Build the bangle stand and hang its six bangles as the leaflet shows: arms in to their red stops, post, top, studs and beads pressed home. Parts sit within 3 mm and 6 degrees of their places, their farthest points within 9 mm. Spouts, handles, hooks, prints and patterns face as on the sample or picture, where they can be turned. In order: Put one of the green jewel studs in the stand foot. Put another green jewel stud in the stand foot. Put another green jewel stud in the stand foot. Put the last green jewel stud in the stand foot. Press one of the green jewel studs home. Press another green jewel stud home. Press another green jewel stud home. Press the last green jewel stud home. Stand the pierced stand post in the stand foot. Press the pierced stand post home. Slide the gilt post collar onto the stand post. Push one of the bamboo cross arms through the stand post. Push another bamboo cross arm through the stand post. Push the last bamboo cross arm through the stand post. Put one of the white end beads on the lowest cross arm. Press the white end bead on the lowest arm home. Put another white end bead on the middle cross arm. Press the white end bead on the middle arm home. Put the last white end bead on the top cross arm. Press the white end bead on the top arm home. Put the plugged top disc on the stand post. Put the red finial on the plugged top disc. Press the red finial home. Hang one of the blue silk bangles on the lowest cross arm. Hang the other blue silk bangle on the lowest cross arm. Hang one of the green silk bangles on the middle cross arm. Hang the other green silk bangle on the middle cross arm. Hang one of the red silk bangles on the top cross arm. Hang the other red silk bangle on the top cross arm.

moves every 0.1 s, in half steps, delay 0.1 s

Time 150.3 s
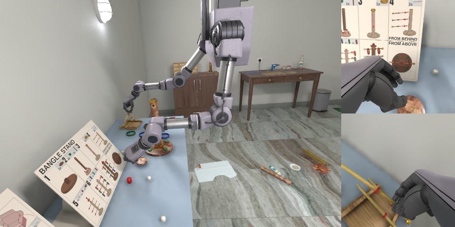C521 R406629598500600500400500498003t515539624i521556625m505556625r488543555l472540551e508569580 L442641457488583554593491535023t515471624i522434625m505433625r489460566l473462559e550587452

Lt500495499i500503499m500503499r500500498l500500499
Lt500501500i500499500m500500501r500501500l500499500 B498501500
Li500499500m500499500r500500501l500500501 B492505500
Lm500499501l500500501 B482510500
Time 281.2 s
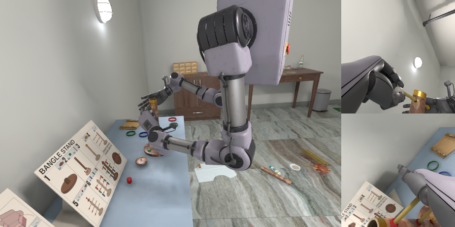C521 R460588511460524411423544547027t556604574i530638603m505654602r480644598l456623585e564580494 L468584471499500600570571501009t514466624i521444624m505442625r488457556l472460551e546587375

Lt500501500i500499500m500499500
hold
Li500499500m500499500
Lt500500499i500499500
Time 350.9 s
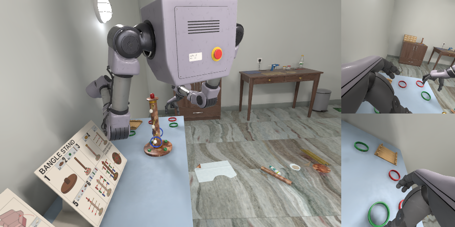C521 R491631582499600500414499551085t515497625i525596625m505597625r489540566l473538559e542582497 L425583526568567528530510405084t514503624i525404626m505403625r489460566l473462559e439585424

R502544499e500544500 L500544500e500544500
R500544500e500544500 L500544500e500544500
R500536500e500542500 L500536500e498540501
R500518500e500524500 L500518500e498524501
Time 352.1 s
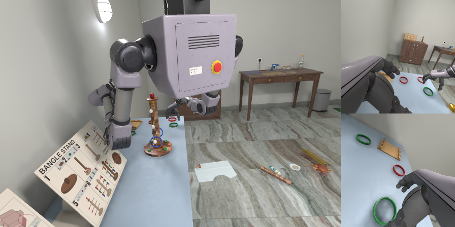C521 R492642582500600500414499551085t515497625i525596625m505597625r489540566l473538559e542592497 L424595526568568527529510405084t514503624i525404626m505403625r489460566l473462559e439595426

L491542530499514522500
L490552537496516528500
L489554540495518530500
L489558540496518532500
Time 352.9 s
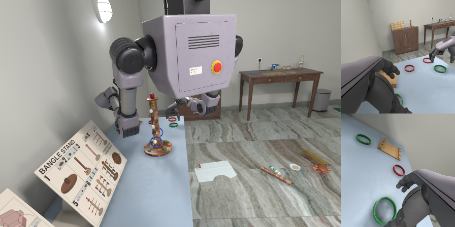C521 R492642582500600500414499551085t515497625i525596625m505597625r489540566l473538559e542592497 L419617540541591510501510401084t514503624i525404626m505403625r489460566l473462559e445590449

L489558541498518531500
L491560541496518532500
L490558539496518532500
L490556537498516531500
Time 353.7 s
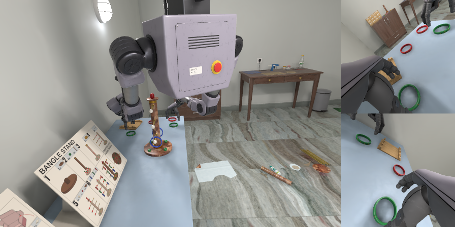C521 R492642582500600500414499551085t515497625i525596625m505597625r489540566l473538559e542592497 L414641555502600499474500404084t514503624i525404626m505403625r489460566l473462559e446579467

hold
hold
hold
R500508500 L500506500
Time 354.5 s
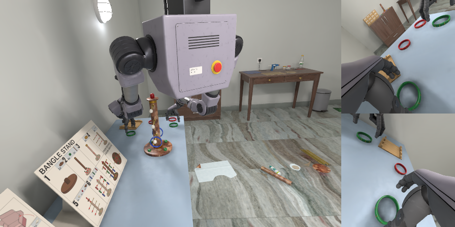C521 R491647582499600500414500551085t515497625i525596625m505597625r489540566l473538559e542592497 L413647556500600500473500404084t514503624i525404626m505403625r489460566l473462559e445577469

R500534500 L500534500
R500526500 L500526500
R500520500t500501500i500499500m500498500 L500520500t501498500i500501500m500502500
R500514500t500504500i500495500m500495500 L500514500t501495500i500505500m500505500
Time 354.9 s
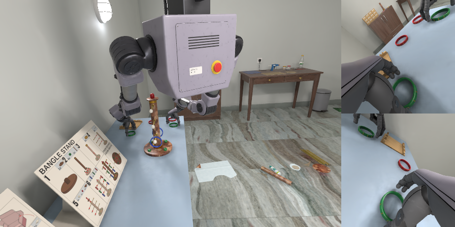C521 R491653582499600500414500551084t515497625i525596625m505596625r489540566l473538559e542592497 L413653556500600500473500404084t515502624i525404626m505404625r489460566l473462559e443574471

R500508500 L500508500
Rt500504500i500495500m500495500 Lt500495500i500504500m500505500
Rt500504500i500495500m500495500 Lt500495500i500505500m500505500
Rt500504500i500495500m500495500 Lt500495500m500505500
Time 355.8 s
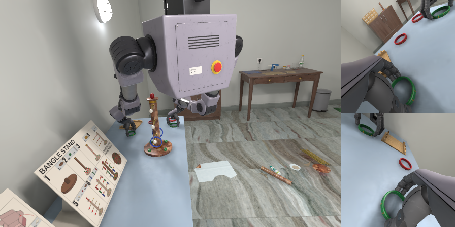C521 R491654582500600500414499551064t515505625i524584625m505585625r489540566l473538559e541592497 L413654556500600500473500404065t515494624i524414625m505414625r489460566l473462559e443574471

Rt500509500i500498500m500497499r500501498l500500498 L500498500t501489500i500502500m500505499r500500497l500500498
Rt501514500i500497500m500495499r500500497 L500494500t501486499i500505500m500506499
R500498500i500496500l500500497 L501482497501498497500i500506500m500506499r500500497l500500497
R500492500t501512500i500494500m500493500r500500497 L505466491504498494500i499507500m500507499r500500497
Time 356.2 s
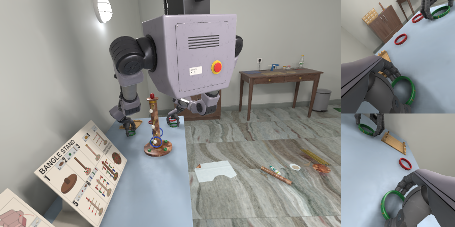C521 R491654582500600500414500551063t515507625i524584625m505585625r489540564l473538558e541592497 L413653556500600500473500404063t515491624i524414625m505413625r489460563l473462558e444575470

R501484497496500502500m500493499r500500497l500500498 L507452482508496488500m500508499r500500497l500500498
R502476495494498507500l500500498 L512440471511494480500t501488500r500500497l500500498
R505470491489498515500r500500497l500500498 L515430463513492475500
R508468488483496522500 L517426458516492471500r500499497l500500498
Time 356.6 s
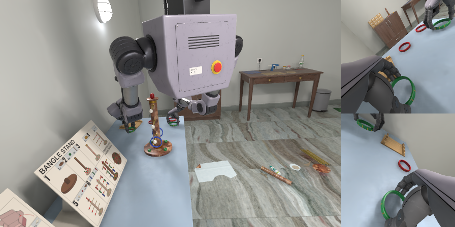C521 R491650581496600497414498551062t515507625i524584626m505584625r489540561l473538555e544592498 L416642552511599507477509403063t515492624i524415625m505414625r489460560l473462555e447585458

R508468483479494526500r500501497l500501498 L519426457515492470500
R507468482478494529500 L517426458515492470500i500505500m500506499r500499498l500499498
R506468482478496529500 L515424459515492470500
R507468482478496529500r500501498l500501498 L517426458515492470500r500499499l500499498
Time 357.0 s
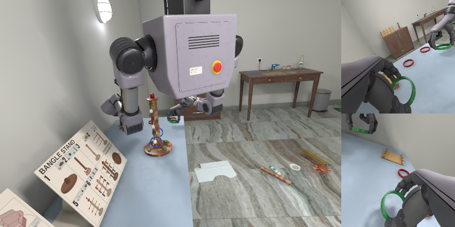C521 R492643577477596482413488549062t515506625i524583626m505584625r488541558l473539553e554592501 L420625543530593520487525404063t515492624i524415625m505414625r488459557l473462553e447592444

R507470482478494529500 L517426458517492469500
R508470483478494529500 L519426457517492469500
R507470482476494530500 L517428458515492470500r500499499l500499499
R507470482478496529500 L517434463514492472500
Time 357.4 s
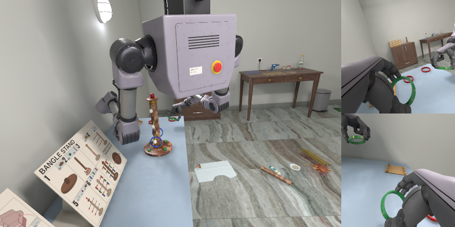C521 R493636572459584465415478548062t515506625i524583626m505584625r488542556l472540551e563591505 L425609535547582533500538407063t515492624i524415625m505414625r488458557l473461551e444596429

R506470482478496529500 L514446470511494476500
R506472482478494529500 L510462478510496483500
R506472482478494531500 L504478490507498491500
R506470482478496531500
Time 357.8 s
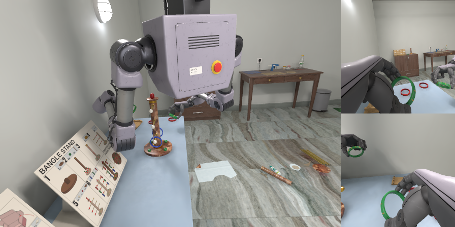C521 R494629568444567451419468549062t515506625i524583626m505584625r488542556l472540551e569589507 L428598529556571541509544411063t515492624i524415625m505414625r488457556l472460551e442596421

R505470481476496530500
R505472481478494529500 L500502500
R505472481478494529500
R503472481478494529500
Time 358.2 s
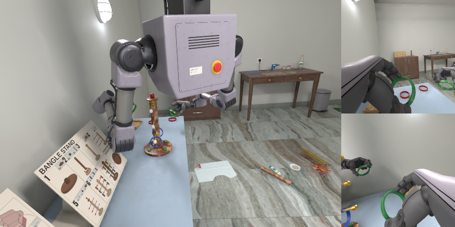C521 R494622563434544440425459552062t515506625i524583626m505584625r488542556l472540551e571588509 L428598529557570542510545411063t515492624i524415625m505414625r488457556l472460551e442596421

R503472481478494529500
R503472481478496529500
R503472481479496528500
R505474481479494528500
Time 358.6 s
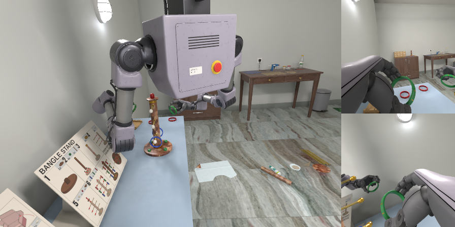C521 R495614559429519432433453557062t515506625i524583626m505584625r488542556l472540551e571588510 L428598529557570542510545411063t515492624i524415625m505414625r488457556l472460551e442596421

R502478484482496523500
R500486489487498516500
R500494494493498509500
R499498498
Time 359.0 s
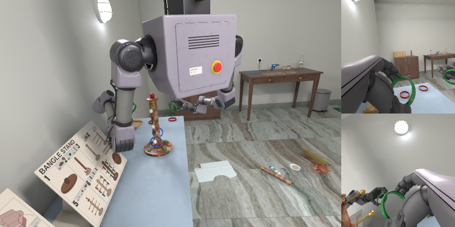C521 R496610556429500429439450561062t515506625i524583626m505584625r488542556l472540551e570588510 L428598529557570542510545411063t515492624i524415625m505414625r488457556l472460551e442596421

R500498500
hold
hold
B499498503
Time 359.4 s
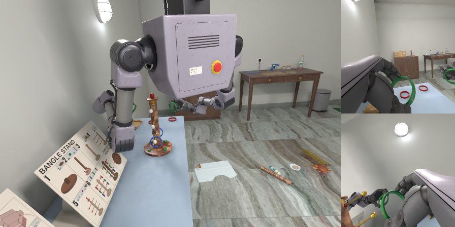C521 R496609555430500429439450561062t515506625i524583626m505584625r488542556l472540551e570588509 L428598529557570542510545411063t515492624i524415625m505414625r488457556l472460551e442596421

B498494511
B496488522
B494481534
Lt502487499 B493475544
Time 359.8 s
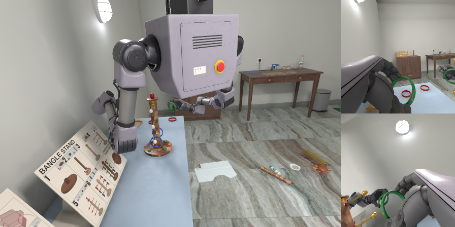C521 R493609555434500425435450557062t515506625i524583626m505584625r488542556l472540551e570588513 L427598525555570545515545412063t515492624i524415625m505414625r488457556l472460551e448596417

B491470555
B490465564
B489461570
B489459573
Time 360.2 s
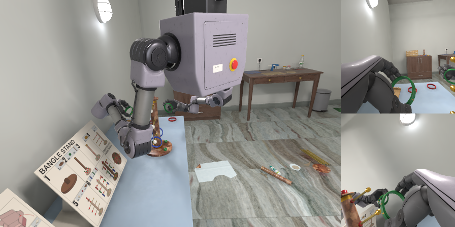C521 R485609552449499414426450544062t515506625i524583626m505584625r488542556l472540551e568588526 L426598510545570555531545416063t516492624i524414625m505414625r488457556l472460551e466596409

B489458576
B488456580
B488456580
B489457578
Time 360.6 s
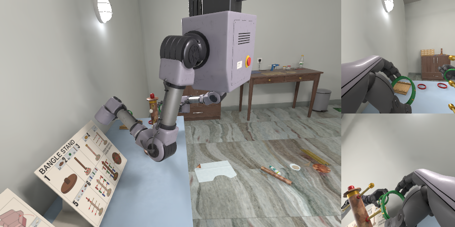C521 R477609547470499404418450526062t515506625i524583626m505584625r488542556l472540551e564588541 L429598493532570564549545426063t516492624i524414625m505414625r488457556l472460551e491596403

B489459573
B490463567
B491468559
B492472552
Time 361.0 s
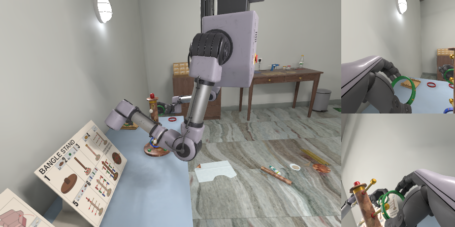C521 R470609542490500400414450509062t515506625i524583626m505584625r488542556l472540551e557588553 L435598479518570569563545437063t516492624i524414625m505414625r488457556l472460551e514596403

B493477541
Lt500488499i500506500 B495484529
B497490518
hold
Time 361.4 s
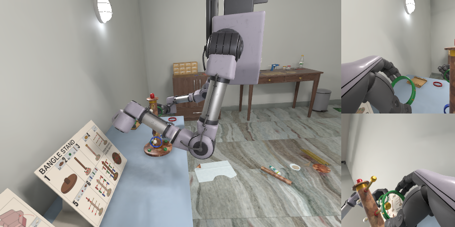C521 R468609539500500400414450500062t515506625i524583626m505584625r488542556l472540551e553588558 L438598473511570570569545444063t516492624i524414625m505414625r488457556l472460551e524596405

hold
hold
hold
hold
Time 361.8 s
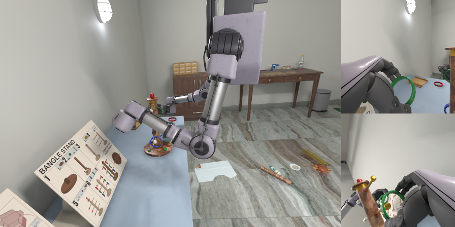C521 R468609539500500400414450500062t515506625i524583626m505584625r488542556l472540551e553588558 L438598473512570570569545443063t516492624i524415625m505414625r488457556l472460551e524596405

L501500493504498498500
L505500485510498498500
L512500473517496495500
L517502464525492492500
L523506462529492492500
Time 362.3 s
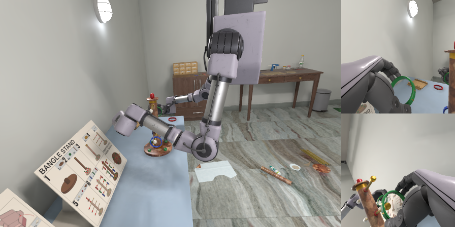C521 R467609539500500400414450500062t515506625i524583626m505584625r488542556l472540551e553588558 L440597469511563576572548449063t516492624i524414625m505414625r488457556l472460551e528595394

L530510463534492492500
L534514468533490490500
L539518475533490490500
L545522483533492490500
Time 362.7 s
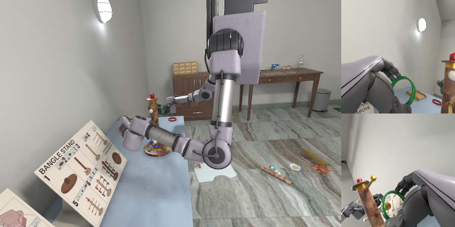C521 R468609539500500400414450500062t515506625i524583626m505584625r488542556l472540551e553588558 L446599462509543590578553467063t516492624i524415625m505414625r488457556l472460551e537592380

Rt500512500r500501500l500501500 L549526488533490490500
L553530497533490490500
L556532504533492490500
L557532511531492491500
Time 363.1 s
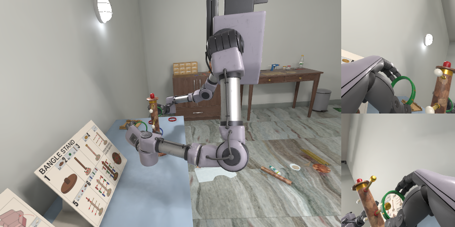C521 R468609538500500400414450500063t515506625i524583626m505584625r488543556l472541551e553588558 L457604461504520598583554486063t516492624i524415625m505414625r488457556l472460551e547591378

L556530513529492492500
L543524514522496495500
L528516510514498496500
L510506504
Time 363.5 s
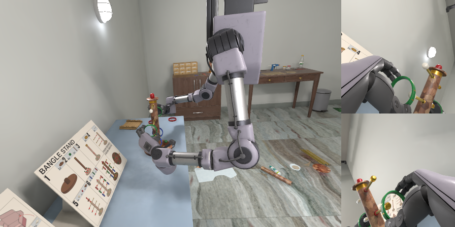C521 R468609539500500400414450500063t515506625i524583626m505584625r488543556l472541551e553588558 L467609463499502600586551500063t516492624i524415625m505414625r488457556l472460551e555593384

L503502501
hold
hold
R501500497500498500500 L502500504502502499500
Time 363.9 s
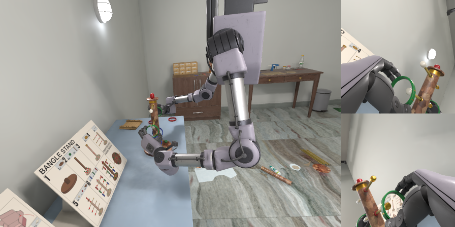C521 R468609539500500400414450500063t515506625i524583626m505584625r488543556l472541551e553588558 L468610464499500600586550500063t516492624i524415625m505414625r488457556l472460551e555593385

R501502493 L501500508
R499502481498496501500 L500502522502502499500
R499502468 L500502535503502501500
R499502457500498500500 L500502546501502502500
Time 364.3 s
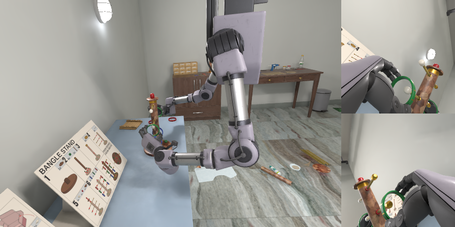C521 R468610535502499400414449499063t515506625i524583626m505584625r488543556l472541551e552589555 L468610468501498600586550500063t516492624i524415625m505414625r488457556l472460551e555595390

R501504452 L501504549
R501506452 L502508547
R500510459 L499510539
R500510463 L500510535
